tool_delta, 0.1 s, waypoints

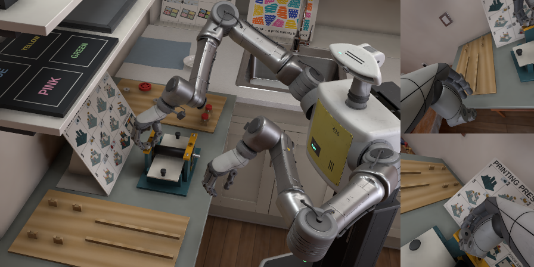R -120 1090 1377, 1 100 0, -98 1 -20, 19, tips 16 34 133, 26 68 135, 7 69 135, -11 47 60. L 120 1051 1136, 0 100 1, 96 0 30, 30, tips 15 -28 134, 25 -74 135, 7 -73 135, -11 -74 131. Base. Camera 1235, 4 60 80, 100 -6 0

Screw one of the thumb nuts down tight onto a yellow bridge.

R502503501500500560486t498518494i498492497m500492496r500500500 L500499500500500500501t500500500i499499500m500501500r500500500 B500500500
